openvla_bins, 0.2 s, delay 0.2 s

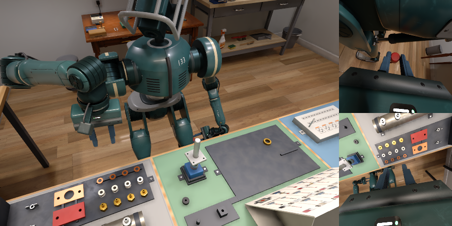R -181 74 571, -5 74 67, -96 15 -24, 36. L 164 174 1382, -83 34 45, -28 -94 19, 25. Base. Camera 1539, 0 -74 -68

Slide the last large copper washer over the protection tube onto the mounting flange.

128 128 128 128 128 128 82 132 131 125 128 128 128 44 128 128 128
